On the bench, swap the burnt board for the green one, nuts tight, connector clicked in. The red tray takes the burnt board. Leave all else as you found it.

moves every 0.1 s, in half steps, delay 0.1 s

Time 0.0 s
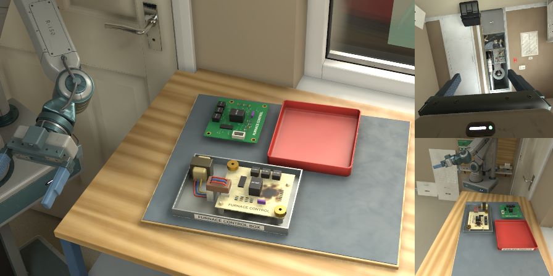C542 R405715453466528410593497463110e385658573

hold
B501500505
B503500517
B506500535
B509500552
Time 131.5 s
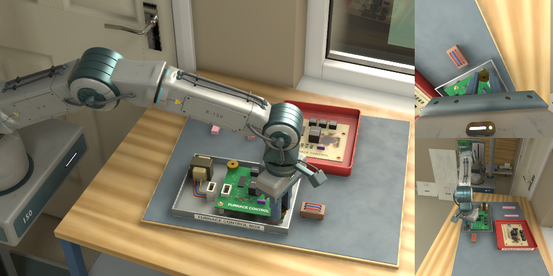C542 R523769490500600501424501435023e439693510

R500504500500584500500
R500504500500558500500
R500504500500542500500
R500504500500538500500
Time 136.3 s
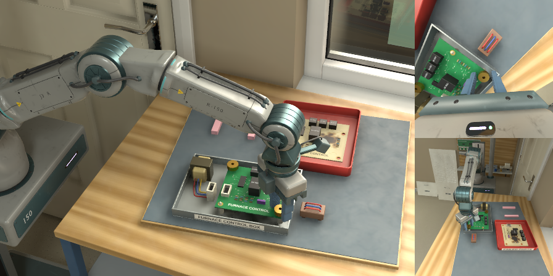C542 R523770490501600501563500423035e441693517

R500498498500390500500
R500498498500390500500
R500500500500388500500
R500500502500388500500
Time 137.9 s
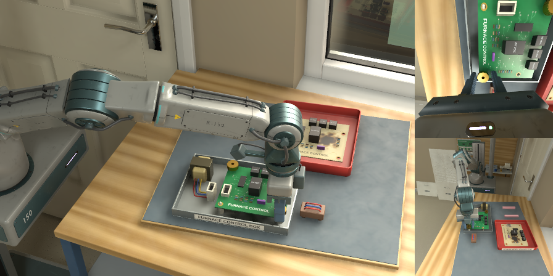C542 R523770490500600500511500599035e436701493

R500496502500496500500
R499500502500498500483
hold
R500500502
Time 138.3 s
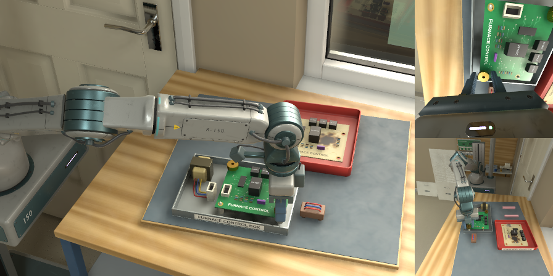C542 R523769490501600500508500600024e435701493

hold
hold
R500500502500528500500
R500500502502570500500
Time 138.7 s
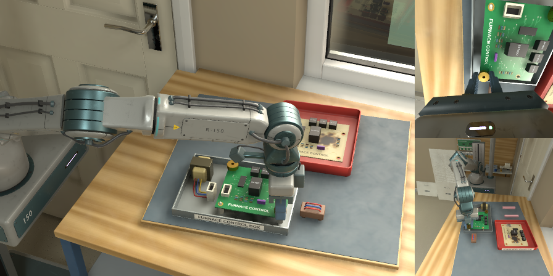C542 R523769490501600500514500599024e435701493

R500500500502602500500
R500500500500610500500
R500500500500612500500
R500500500500612500500e502492510
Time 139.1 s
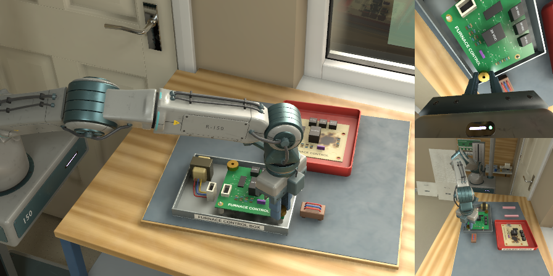C542 R523769490500600500577499563024e436698496

R500500500500612500500
R500500500500612500500
R500500500500612500500
R500500502500612500500
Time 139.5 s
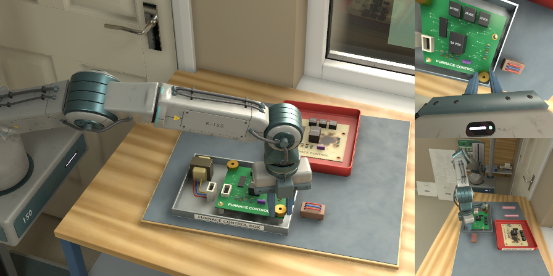C542 R523769490500600501599500490024e437697499

R500500502500612500500
R500500502500612500500
R502500500500612500500
R502500500500610500500
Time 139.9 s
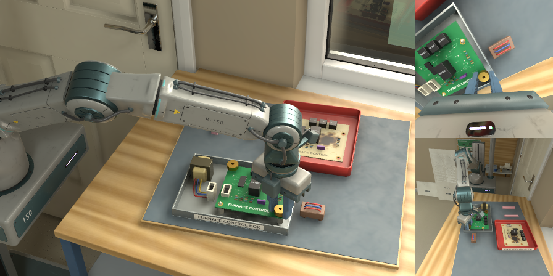C542 R523770490500600501563501422024e437695502

R502500500500610500500
R502500500500612500500
R502500500500612500500
R502500500498612500500
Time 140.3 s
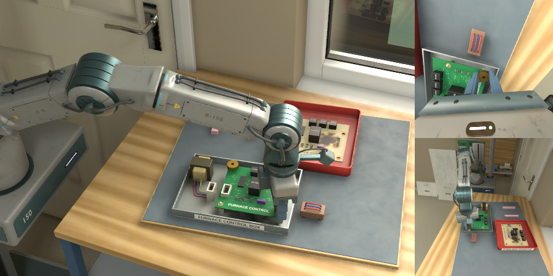C542 R523770490500600501489501401024e438693506

R502500500498612500500
R502500500500612498500e503496514
R502500500500594498500
R502500500500566500500
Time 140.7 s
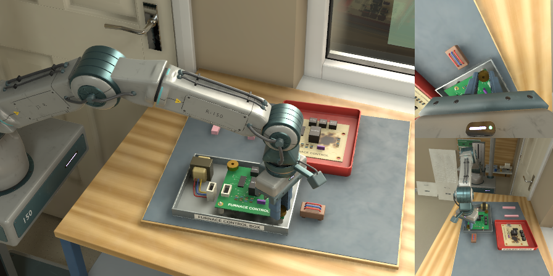C542 R523770490500600501424501435024e439693510

R502500500500544500500
R502500500500538500500
R502500500500536500500
R502500500500536500500
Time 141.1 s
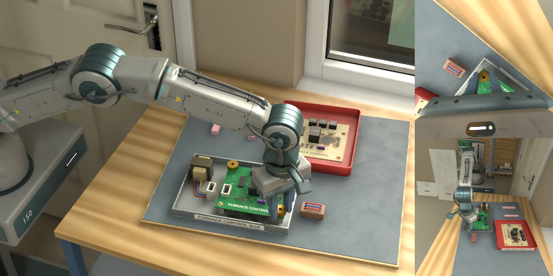C542 R523770490500600501408501460024e440693511

R501502498500554500500
R501502498500582500500
R501502498498604500500
R501502498498612500500
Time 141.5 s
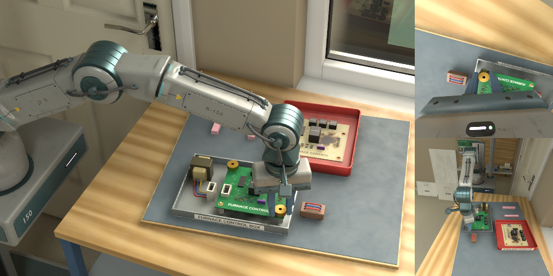C542 R523770490500600501401500511024e441693514

R501502498498612500500
R501502498500612500500
R501502498500612500500
R501502498500612500500
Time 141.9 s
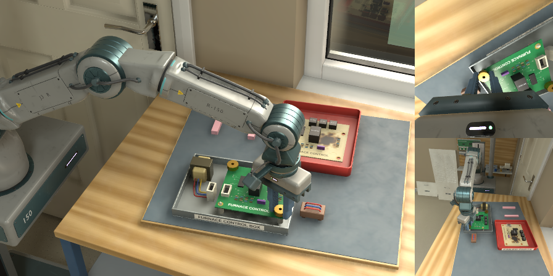C542 R523770490500600501438500579024e442693518

R500502498500612500500
R500502498498610500500
R500502498498592500500
R500502498498564500500
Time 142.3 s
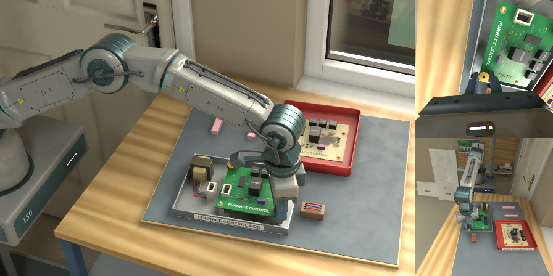C542 R523770489500600501508499600024e443694522

R500502498500544500500
R500504498500536500500e506506517
R500504498500534500500e519520543
R498504499500534502500e529540567
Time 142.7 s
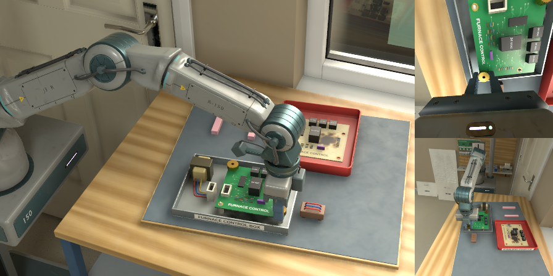C542 R523770489501600501533499595024e444694524

R500502500498530500500e530546569
R500502502
R500502502498506500500
hold
